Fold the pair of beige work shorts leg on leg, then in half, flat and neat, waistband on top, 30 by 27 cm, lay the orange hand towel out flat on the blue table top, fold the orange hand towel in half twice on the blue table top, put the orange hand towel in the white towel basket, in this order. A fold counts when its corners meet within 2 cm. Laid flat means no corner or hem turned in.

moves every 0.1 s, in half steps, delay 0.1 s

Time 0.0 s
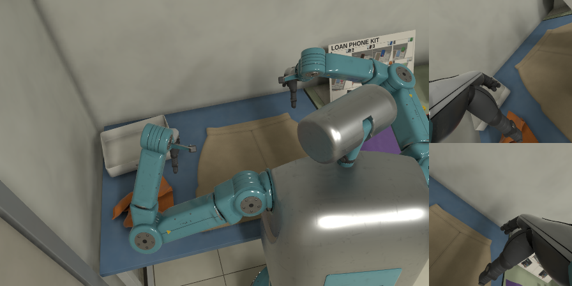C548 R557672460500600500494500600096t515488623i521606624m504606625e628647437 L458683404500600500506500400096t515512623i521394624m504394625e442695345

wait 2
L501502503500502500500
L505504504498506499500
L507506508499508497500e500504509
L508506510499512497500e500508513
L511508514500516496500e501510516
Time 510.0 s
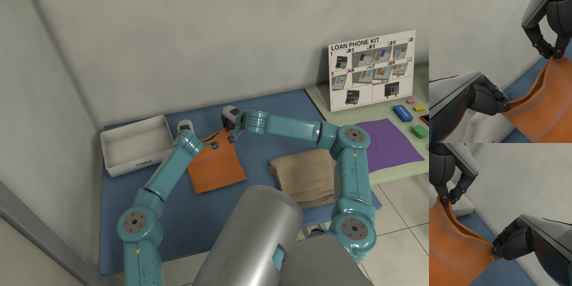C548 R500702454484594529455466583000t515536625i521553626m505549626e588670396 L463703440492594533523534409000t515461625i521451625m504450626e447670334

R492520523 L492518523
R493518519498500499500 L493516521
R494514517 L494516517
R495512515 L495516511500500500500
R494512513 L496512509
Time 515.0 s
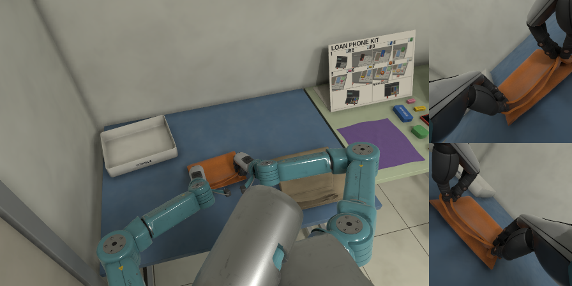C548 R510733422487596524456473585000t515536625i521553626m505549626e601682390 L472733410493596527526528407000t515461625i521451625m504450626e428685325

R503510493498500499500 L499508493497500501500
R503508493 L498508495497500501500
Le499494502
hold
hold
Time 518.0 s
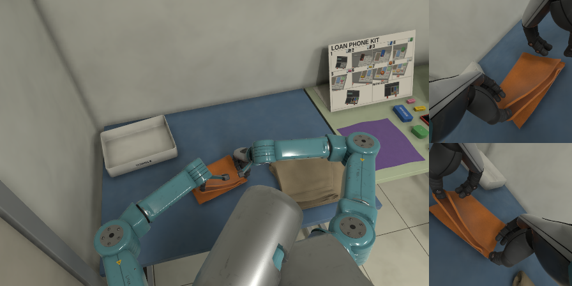C548 R513723415502600497454504589028t515525624i521568625m504568625e597674393 L475723403501600497523496403028t516474624i521431625m504431625e429674327

hold
hold
hold
L498506499
L499512497
L498516495
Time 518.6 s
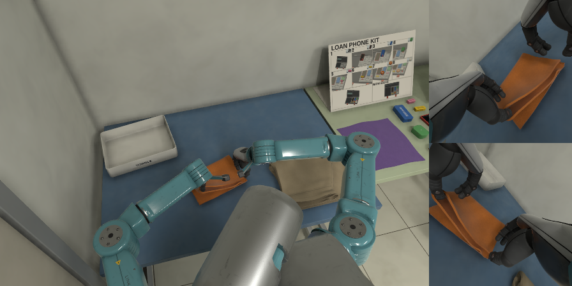C548 R513723415502600497454504589028t515525624i521568625m504568625e597674393 L475724403501600496523496403028t516474624i521431625m504431625e429674327

L498518495
L498518495503500499500
L497516497
L497514497502500501500
L501512498
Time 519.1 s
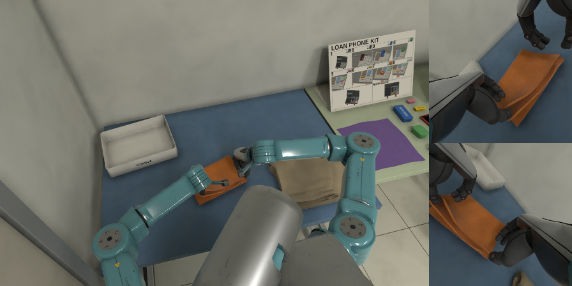C548 R513723415502600497454504589028t515525624i521568625m504568625e597674393 L474728402501600498523498403028t516474624i521431625m504431625e428677326

hold
L504502502
L511500505496500498500
L516498509
L516494509496500500500
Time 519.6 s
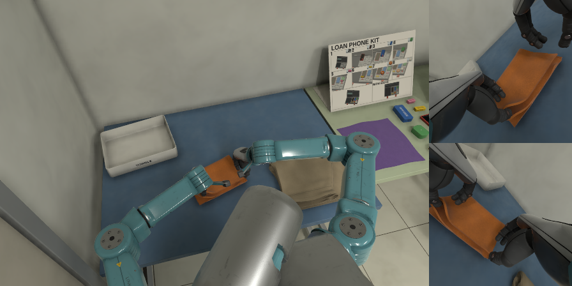C548 R513723415502600497454504589028t515525624i521568625m504568625e597674393 L476729402501600496523496403028t516474624i521431625m504431625e430678327

L512490508496502500500
L508490506
L506488505498502499500
L506486505
L504486506500502500500
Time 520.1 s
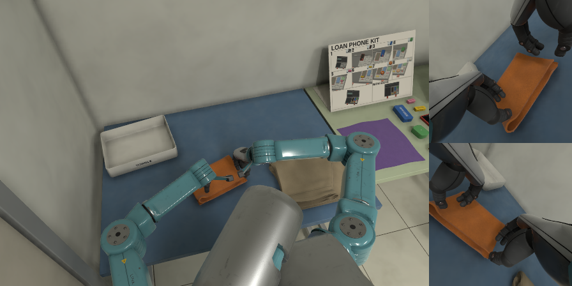C548 R513723415502600497454504589028t515525624i521568625m504568625e597674393 L479726404501600494522493403028t516474624i521431625m504431625e433676329

L502486505500502500500
L501486503
L502486501498502499500
L502488501
hold
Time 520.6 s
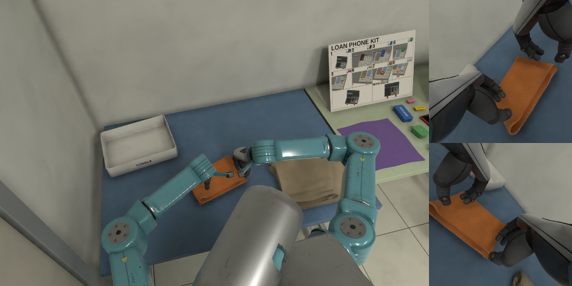C548 R513723415502600497454504589028t515525624i521568625m504568625e597674393 L479723404501600493520493402028t516474624i521431625m504431625e433675329

hold
L500500500
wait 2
B505499500
B517497500
R499502502 B531494500
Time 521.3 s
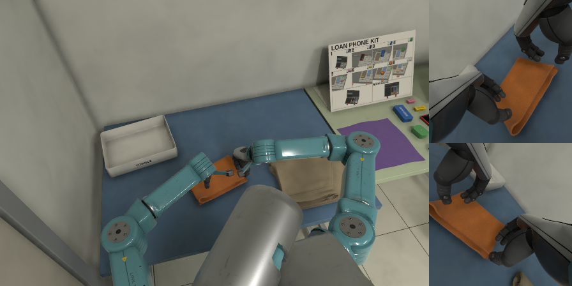C548 R512723416502600497454503589028t515525624i521568625m504568625e597674393 L479722406501600493520493402028t516474624i521431625m504431625e433674330

B540492500
B538492500
B527495500
B511498500
L502496496
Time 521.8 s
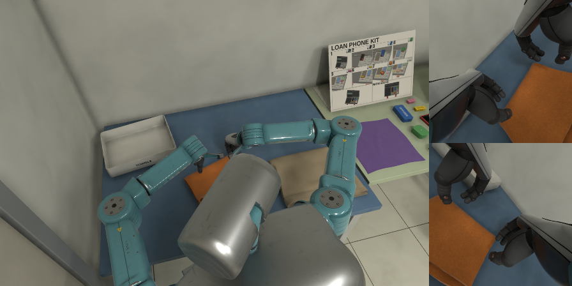C548 R506723434502600496454504589028t515525624i521568625m504568625e590674411 L472723423502600492520492402028t516474624i521431625m504431625e427674348

hold
hold
hold
hold
hold
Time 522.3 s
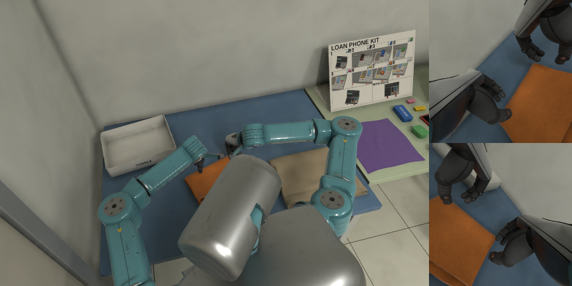C548 R506723432502600497454504589028t515525624i521568625m504568625e591674410 L473723422502600493520493402028t516474624i521431625m504431625e427674347

hold
hold
Le503520499
Le510550498
Le517568497
Le525572494
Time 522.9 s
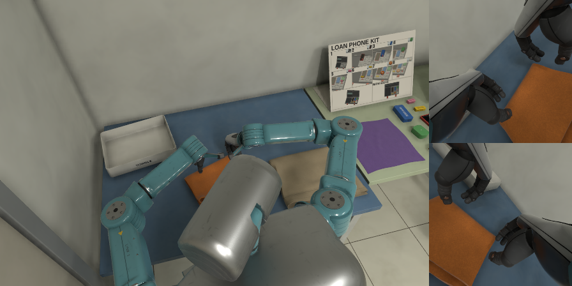C548 R506723432502600497454504589028t515525624i521568625m504568625e591674410 L473722422502600493520492402028t516474624i521431625m504431625e429683347

Le534570494
Le540566494
Le545562492
Le552556493
Le557550491
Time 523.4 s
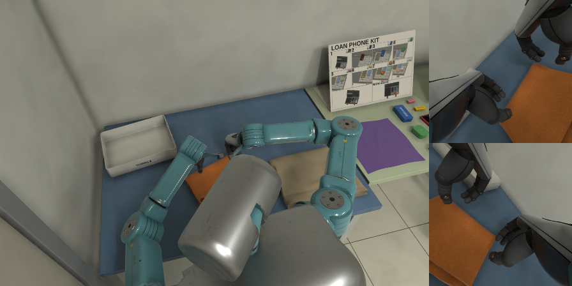C548 R506723433502600497454504589028t515525624i521568625m504568625e591674410 L473722422502600493520492402028t515474624i521431625m504431625e437697345

Le561544491
Le554532492
hold
hold
hold
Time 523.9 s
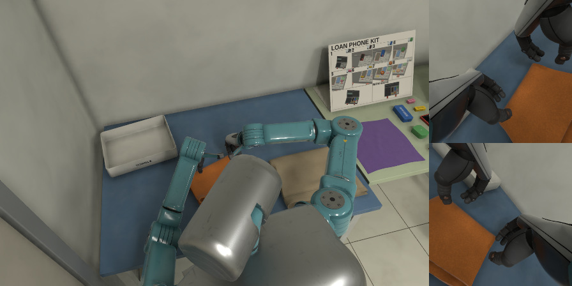C548 R506723433502600497454504589028t515525624i521568625m504568625e591674410 L473723422502600493520492402028t515474624i521431625m504431625e449706343

R494500504500498500500t500496500i500504500m500504500 L496500500500498500500t500505500i500495500m500495500
R488502508497496501500t500491500i500510500m500510500 L491502500500496500500t500511500i500490500m500490500
R482502510497494501500t500490500i500510500m500510500 L487504500500494500500e484496501
R482504511497494501500 L487504500498492499500e479494502
R479504512496492500500 L486504502499492497500e482494501
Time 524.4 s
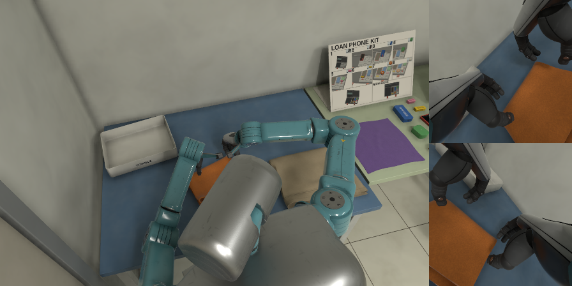C548 R503724434501600495451505587047t515516624i521578626m504578625e588675411 L470723422502600492524492403047t515484624i521422626m504422625e447706343

R478506514496492500500 L484506501499490497500e485496500
R478508514496492500500 L484508501499490497500e486496498
R478510514497490501500 L485512500498490499500e486496498
R481512513497490503500 L487512500498490499500e486498498
R482514511495490502500 L487514500499488497500e487498499
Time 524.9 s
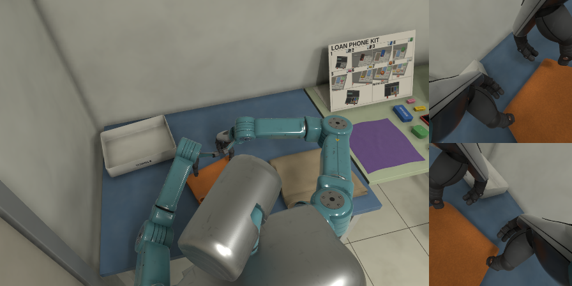C548 R497726438501600491444508582049t515515624i521579625m504579625e584676413 L466726423505600492533491406048t515485624i521422625m504422625e443705343

R485514509495490502500 L488514501499488497500e490498498
R489514506496490500500 L490514502499488497500e492498498
R495514506496492500500 L496516500499490497500e494498499
R497516505496494500500 L497518501498494499500e494498499
R499518502 L499518502498496499500e493496501
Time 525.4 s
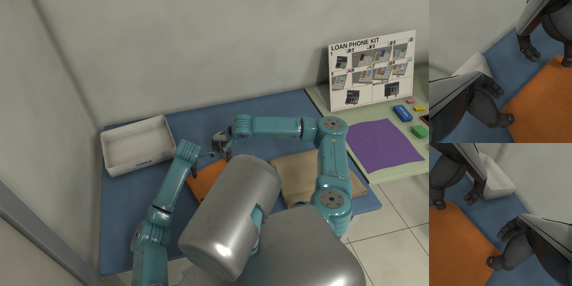C548 R495729440502599487437511577049t515515624i521579625m504579625e582677413 L465730423507599491541489409048t515485624i521422625m504422625e441704343

R498522499496498498500 L499520502496498498500e493498501
R497522501497500497500 L499522502e494498499
R499522502497500497500 L499522502498502499500e492498498
R500520500 L500520500498502499500e492496498
R500520500498500499500 L500520500496500498500e494498499
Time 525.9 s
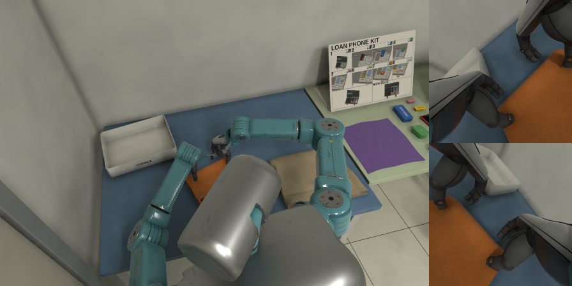C548 R495735440504599484437515576049t515515624i521579625m504579625e580679413 L464735423508599489541486410048t515485624i521422625m504422625e439704343

R500518500498500499500 L500516500e496496500
R500516500 L500514500e494496499
R500508500 L500508500
hold
Lt500500501
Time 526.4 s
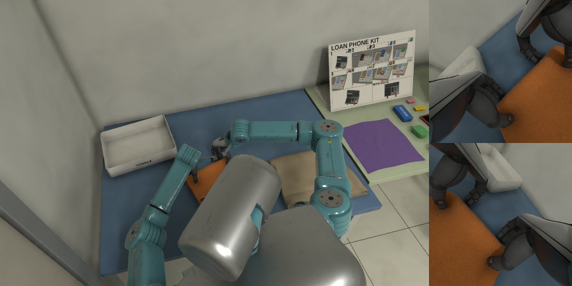C548 R495738440504599484437516576049t515515624i521579625m504579625e579680413 L464738423509599488541485410048t515485624i521422625m504422625e438703343

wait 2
Rt499500500 Lt499500500
R501502498498500499500t500506500i500494500m500494500 L500502500498500499500t500494500i500506500m500505500
R503502497t500511500i500489500m500489500 L501504498495500497500t500489500i500511500m500511501
R503502497498500499500t500504500i500498500m500499500 L502504496495500497500t500496499i500502499m500501500e494490504
R503500497499500497500t500511498i500495499m501498499 L503502495496500498500t500489498i500505499m500502499e488488503
R504500495500500500500t501518496i500490497m501495498 L503500495500500500500t500496500i500504500m500504500e485492500
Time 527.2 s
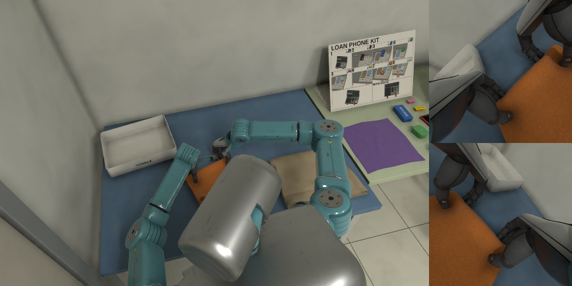C548 R495738439505598482437517576035t515521625i521571626m504572625e580680413 L465738422510598485541482411035t515479625i521429625m504428626e438702343

R505500494505500504500t501520495i500487497m500492498 L503498495505500503500i500503500m500504500e485500495
R507498494508502506500t501515496m500494499 L503498495509500504500t500498500i500503500m500504500e482504492
R505498494512502508500t501510497i500493498m500495499 L503498493513500506500t500493498i500505499e479504488
R504498495509500509500t500508498i500494499 L503498493511500505500t501486497i500509498m500504499e480502491
R503500497506500505500m500497500 L503500495507500503500t501481495i499512497m500506498e485498495
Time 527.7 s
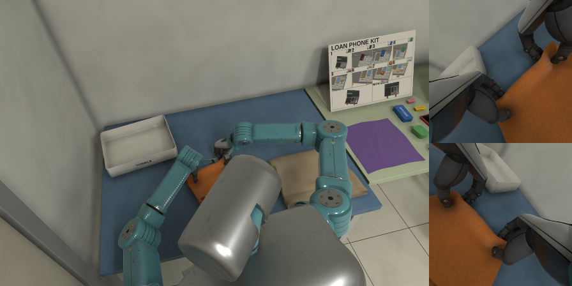C548 R496737438501599489437509577011t517537621i521562623m504565623e584680412 L466737421507599491541489410024t515472624i521434625m504432625e433701342

Rt500504500i500496500 Le490496498
R500502500500500500500t499501500i500497500m500499501 Lt501493498i500505499
Rt499499501i500498500 Lt500498500i500502500m500501500
Rt499498501i500499500 Lt500500501i500501501m500500501
Rt499497501 Lt500502501
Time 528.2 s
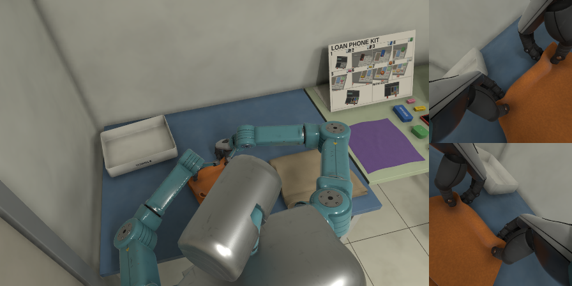C548 R496737437499600490437507577013t516535623i521563625m504564625e585681412 L466737421507600493542491410013t516465623i521438625m504435625e432700342

Rt499497501i499500500 Li500501500
Rt499497501 Lt499502501m500502500
Rt499497501m500500501 Lm500501500
Lt499502501
Rt499500500i500499500m500499500 Lt500499500i500502500m500501500
R500500500503500503500t500508498i500494499m500496499 L500502500504500502500t500492497i500507498m500504499
R501500498505500504500t501516495i500488497m500494498 L501500498507500503500t501484494i500512496m500507498e488496497
R503500499505500504500t502520493i500486496m500493497 L501500498509500504500t502480492i499514495m500508497e484492497
R500500500505500504500t502519493i500488496m500493498 L498502499509500504500t502482493e486492498
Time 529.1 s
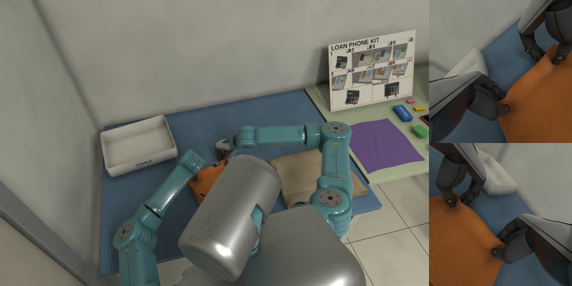C548 R497737437498600492437505577010t516535623i521560624m504562625e586681411 L466737420506600495542493409009t516464623i521441624m504439624e431700341

R500502500505500504500i499488496m500494498 L500502500507500503500
R500502500505500503500t501519492 L498502499507500503500
Ri499488496m500494498 L498502499t502483493i500512495
Ri500487495 Li500513495m501505498
hold
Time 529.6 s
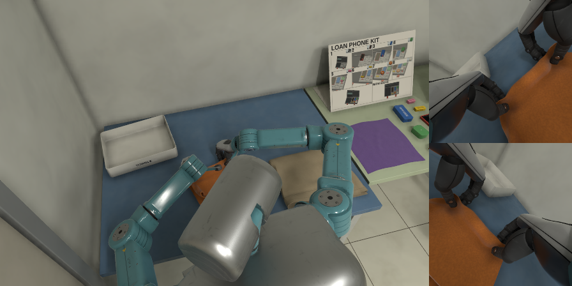C548 R496737437495600496437500577007t516537623i520559625m504559624e587681411 L466737420503600502542500409006t516462622i520441624m504441624e428700341

Rt502520492
hold
Lt501483493
hold
R500498500 L499498502
R502490501501500503500 L499490502502498501500
R501482503503500503500m501494498 L500482500504500502500
R501478503505502503500 L500478500505500503500
R500474500505502503500i499487495 L500474500505500503500
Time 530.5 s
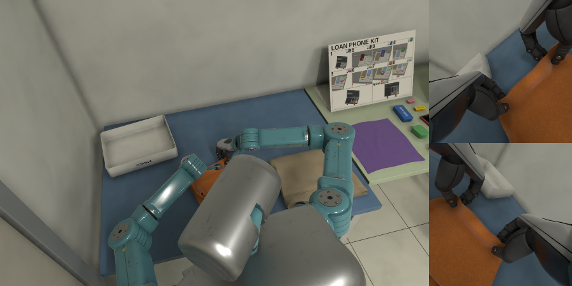C548 R497735437494600496437499578006t516537623i521559624m504559624e588681411 L466735420502600503542502409005t516462622i521442624m504441624e428699341

R500472500505500503500 L500472500505500504500
R500470500505500503500 L501468498505500504500
R503468499507500503500 L501468498507500503500
R501464498507500503500 L499466497507500503500
R501462498507500503500 L499464497507500503500
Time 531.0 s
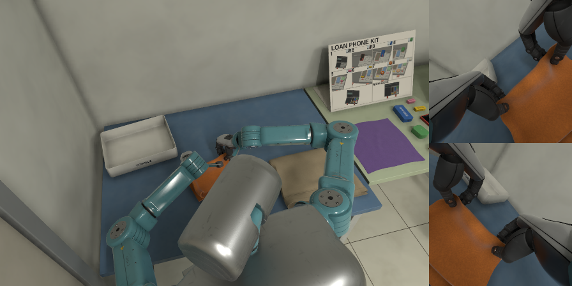C548 R497727437491600503438492578006t516538623i521559625m505559624e590678410 L466727420499600509542509410005t516462622i521442624m504441624e427696341

R501460498505500503500 L499460497505502504500
R502460496505502504500 L499460497505502504500e491478505
R501460494506502505500 L500458496507502503500e489478504
R501460494507502503500 L496460494507500503500
R498458495507502503500m500494497e502480501 L495458496507500503500
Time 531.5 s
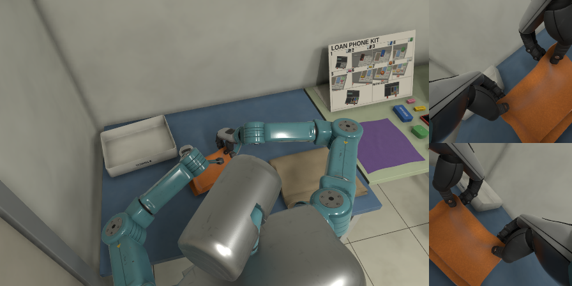C548 R497716436487599509439485578006t516538623i521559625m505559625e592675410 L466716420496599515540515410005t516461622i521441624m504441624e425691342

R498460495507502503500i499486495 L495462497507502503500
R492462494507502503500 L488462497506504505500t501483494
R485462495507502503500 L479462497506504505500
R476464495507504503500 L472464498505504503500
R469470495505504503500 L466468498505504503500i499514495m500506498
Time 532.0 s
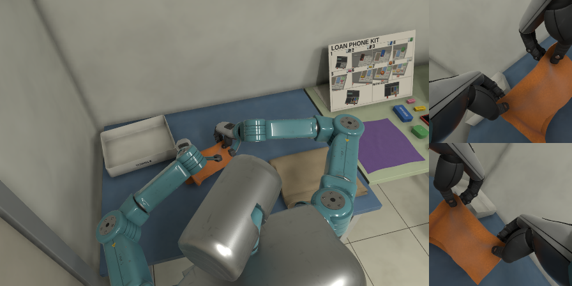C548 R494706435484598516441478578006t516538623i521559625m504559624e589672411 L462706419493597521537523410005t517461622i521441625m504441624e421688341

R468478494505504503500 L464478497505504503500t501483493
R468488492504504502500 L464488497505502503500
R470494493504504502500 L464494497504502502500i499515494m500507497
R470498493 L465498495502502501500
R468498492502502501500 L465500495502502501500
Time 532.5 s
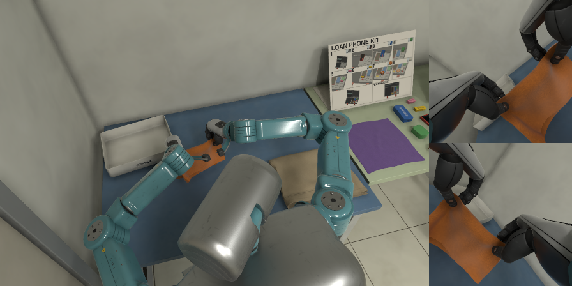C548 R486701434483597520444474579006t516538623i521559625m504559624e581672414 L454701419492596526535527410004t517460622i521441625m504441625e415687338

R468500492502504501500 L466500493502502501500e472496479
R469500490 L466498493502502501500
R471500491502502501500 L466498493502502501500
R473500492503502499500 L468500494502502501500
R473502492503502499500e467494505 L470500493502502501500
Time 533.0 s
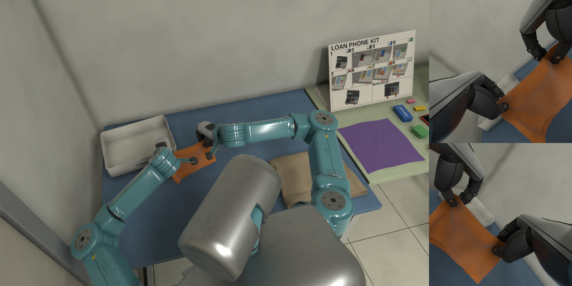C548 R477701431483596522446472579006t516538623i521559625m504559625e570672416 L445701417492596527532529410004t516460622i520441625m504441624e408687332

R475500493502502501500 L472500494
R478500494 L477502494500502500500
R480500491 L475500493
L476500491
hold
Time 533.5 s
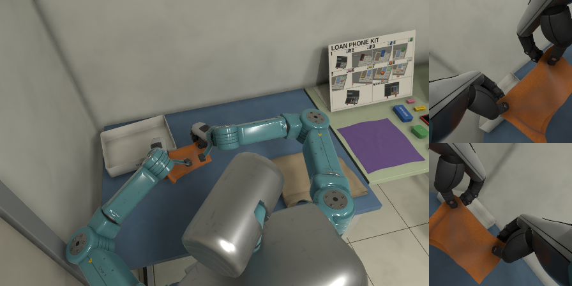C548 R474701431482596522447472580005t516538623i521559625m504559625e566671417 L443701418492596528529529409004t516460622i520441625m504441624e405688330

R493496492 L491498491501500498500 B500500500
hold
hold
hold
hold
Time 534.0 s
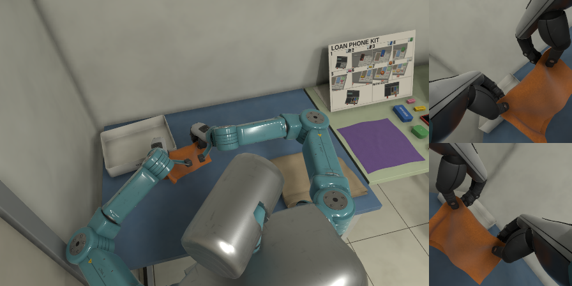C548 R474701431482596522447472580005t516538623i521559625m504559625e565671417 L443701417493596528529529409004t516460622i520441625m504441624e406688330

L494500495501500498500e505510503
Le512522503
Le514528502
hold
hold
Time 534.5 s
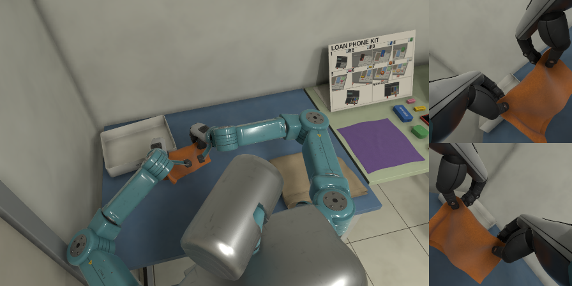C548 R473701430483596523447471580005t516538623i521559625m504559625e565672417 L443700417493596528529529409004t516460622i520441625m504441624e406689330

L494500499e516530503
L494502499500500500500
L500502500
Le496492500
L500498500
